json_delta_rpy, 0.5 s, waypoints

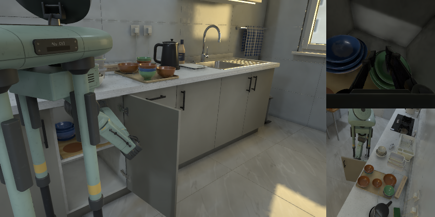R 658 436 589, 27 84 -47, 96 -19 21, 25. Base. Camera -393 -631 1150, 86 39 -34, 42 -91 2

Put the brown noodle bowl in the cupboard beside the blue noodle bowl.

{"arm": {"position": {"x": -73.9, "y": -160.5, "z": 35.6}, "rotation": {"roll": 5.9, "pitch": -10.8, "yaw": 14.6}}, "base": {"forward": 0.1, "left": 0.0, "turn_left": 0.0}}
